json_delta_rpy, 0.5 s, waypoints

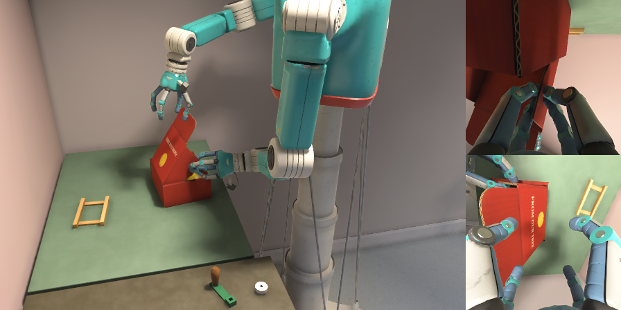R 450 105 278, 16 16 -97, 99 -3 16, 88, tips 0 -51 123, 51 0 123, 0 51 123, -51 0 123. L 365 140 124, 94 31 -13, -30 61 -73, 3, tips 0 7 123, 9 0 124, 0 -10 124, -8 0 123. Base. Camera -114 1135 733, 29 -84 -46, -94 -33 0

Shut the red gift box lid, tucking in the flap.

{"right": {"position": {"x": -5.0, "y": 4.5, "z": -1.1}, "rotation": {"roll": -0.3, "pitch": -0.4, "yaw": -0.2}, "thumb": {"thumb_x": 0.0, "thumb_y": -0.2, "thumb_z": 0.0}, "index": {"index_x": 0.3, "index_y": 0.0, "index_z": 0.1}, "middle": {"middle_x": 0.0, "middle_y": 0.3, "middle_z": 0.0}, "ring": {"ring_x": -0.4, "ring_y": 0.0, "ring_z": 0.0}}, "left": {"position": {"x": 0.8, "y": -0.6, "z": -2.0}, "rotation": {"roll": 0.1, "pitch": 0.3, "yaw": -0.8}, "grip": 0.00, "thumb": {"thumb_x": 1.0, "thumb_y": -11.0, "thumb_z": -6.1}, "index": {"index_x": -23.0, "index_y": -2.5, "index_z": -15.1}, "middle": {"middle_x": 2.0, "middle_y": 24.8, "middle_z": -17.8}, "ring": {"ring_x": 15.0, "ring_y": -3.0, "ring_z": -8.8}}, "base": {"forward": -0.2, "left": 0.0, "turn_left": 0.0}}
